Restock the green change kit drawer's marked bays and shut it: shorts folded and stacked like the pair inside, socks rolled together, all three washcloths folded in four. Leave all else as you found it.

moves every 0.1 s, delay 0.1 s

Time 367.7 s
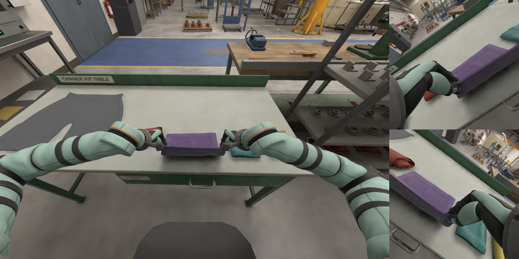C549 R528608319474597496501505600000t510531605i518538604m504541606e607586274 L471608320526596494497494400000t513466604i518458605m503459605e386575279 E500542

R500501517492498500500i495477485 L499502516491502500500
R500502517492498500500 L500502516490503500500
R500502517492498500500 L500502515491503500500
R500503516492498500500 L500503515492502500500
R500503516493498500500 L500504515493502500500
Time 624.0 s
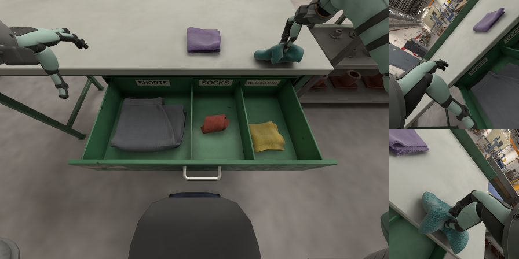C565 R578572361500599489502511599008t510519605i518539604m503541607e607548276 L433554310500600509500509400081t513531589i518390590m503390591e373548257 E500545

R500492495487500499500
R500493495488500500500
R500494496490500500500
R500496496493500500500
R500497497495500500500
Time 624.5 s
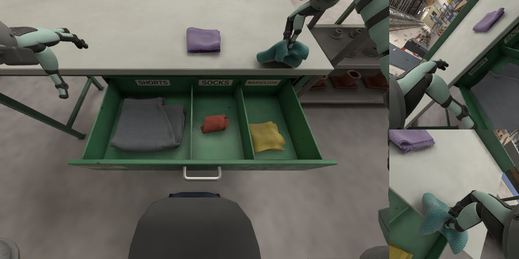C565 R578569358499595468502532595008t510519605i518538604m503540607e599542282 L433554310500600509500509400081t513531589i518390590m503390591e373548257 E500545

hold
hold
hold
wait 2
R500499497
hold
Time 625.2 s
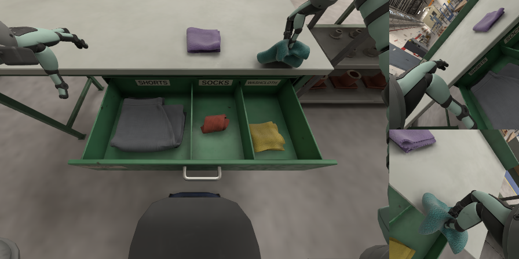C565 R578569358499594466502534594007t510519605i518538604m503540606e598541283 L433554310500600509500509400081t513531589i518390590m503390591e373548257 E500545

hold
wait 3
R501500499
R501501499
R500504498501500500500
R499507498
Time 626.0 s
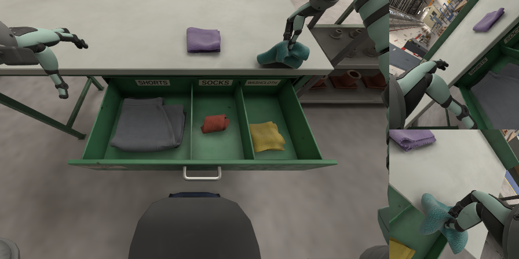C565 R578570358499594466502534594008t510519605i518538604m503540606e598542283 L433554310500600509500509400081t513531589i518390590m503390591e373548257 E500545

R500508499502500500500
R500510500503500500500
R501510501506500500500
R501510501509499500500
R500509501511499500500
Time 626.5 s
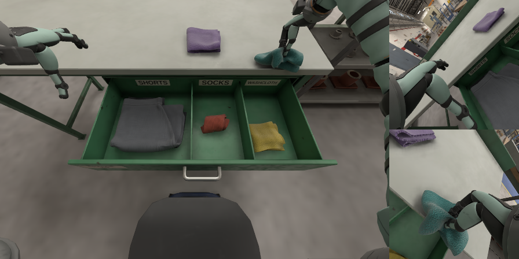C565 R578576359500597474502526597008t510519605i518538604m503541607e601546280 L433554310500600509500509400081t513531589i518390590m503390591e373548257 E500545

R500508501512500500500
R500506500511500500500
R500505500509500501500
R500504500507500501500
R500503500504500500500
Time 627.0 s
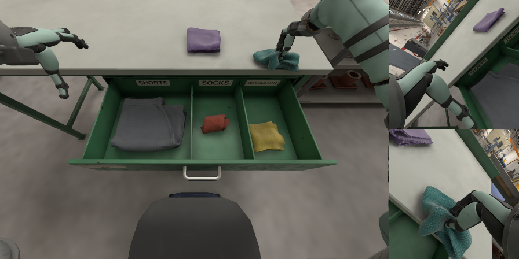C565 R578580360500600493502507600007t509520605i518539604m503541607e608552275 L433554311500600509500509400081t513531589i518390590m503390591e373548257 E500545

R500503500502500500500
hold
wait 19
Rt508542480i496477485m502485490
Rt505526491i499494496m500501497
Rt504500500i500521503m500517500
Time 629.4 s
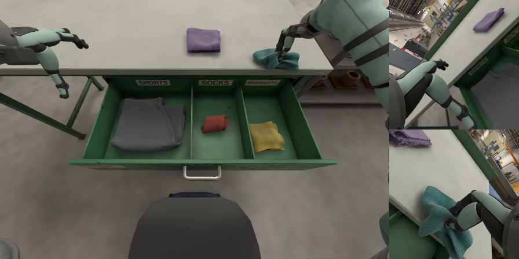C565 R578580361500600496502504600007t509520605i518540605m503541607e609553274 L433554311500600509500509400081t513531589i518390590m503390591e373548257 E500545

Rt503486500i500529501m501528499
Rt504482500i499526499m501525498
Rt503482499i498524496m501522497
Rt502487499i498518496m501517497
Rt501491499i498513497m501512498
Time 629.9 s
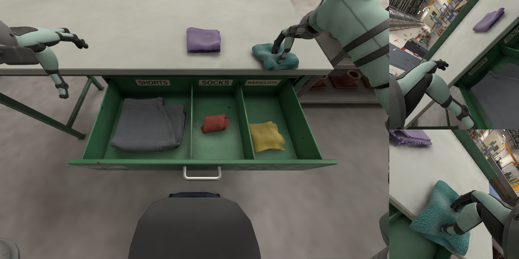C565 R578580361500600496501504600050t513507604i518570605m503569605e609553274 L433554311500600509500509400081t513531589i518390590m503390591e373548257 E500545

Rt500497499
Rt499508501i500493502m500499501
Rt500524500i501479502m500490502
Rt499503501i501492502m500497502
Rt499500500i501495501m500498501
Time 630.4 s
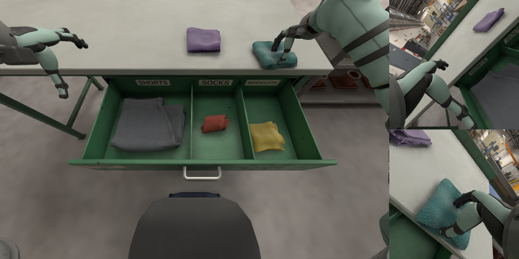C565 R578581361500600496502504600056t513508605i517575604m504577604e609553273 L433554311500600509500509400081t513531589i518390590m503390591e373548257 E500545

Rt500510498i500489499m500493500
Rt501521496i500484498m500490499
Rt501514498i500489499m500493500
Ri500494499m500495500
Rt500500501i500496501m499497501
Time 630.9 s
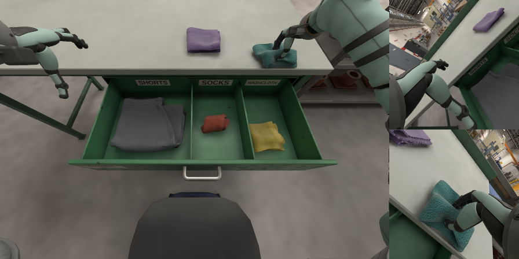C565 R578581361500600496502504600027t513523603i518560604m504566604e609553273 L433554311500600509500509400081t513531589i518390590m503390591e373548257 E500545

Rt500499501i500497501
Rt500498501
Rm500498500
Rm500498500
R500498499501500500500
R500496498
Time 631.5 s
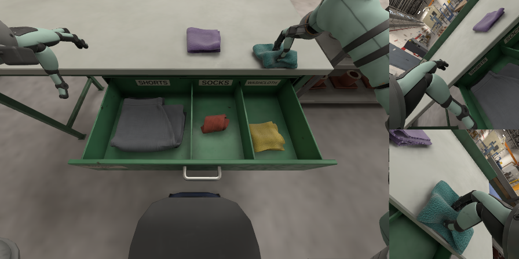C565 R578581361500600496502504600028t513520604i517558605m503563605e609553273 L433554311500600509500509400081t513531589i518390590m503390591e373548257 E500545

R501491498502500500500
R501485497504500500500
R500481496505500500500
R499480495506500500500
R500480492508500500500
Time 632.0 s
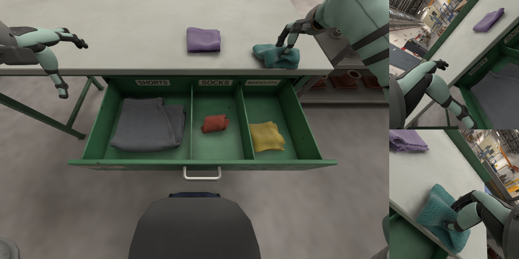C565 R578575360500600502502498600027t513520604i518557605m503562605e611551272 L433554310500600509500509400081t513531589i518390590m503390591e373548257 E500545

R501482489511500500500t500493500i500508500m500504500
R501483486512500501500t500487500i500514500m500509500
R501484482512500501500t500487500i500514500m500510500
R500487481511500500500
R500489481510500500500
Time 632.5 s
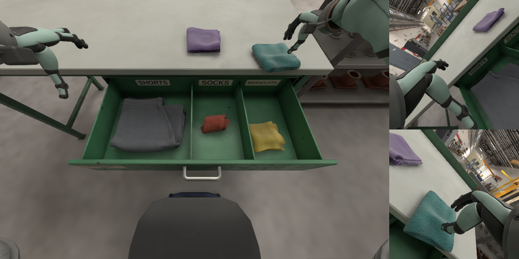C565 R578566354500597522502478597046t513510604i518569605m503569605e619550263 L433554310500600509500509400081t513531589i518390590m503390591e373548257 E500545

R500491484507500500500
R500495489504500500500
R500497494502500500500
hold
hold
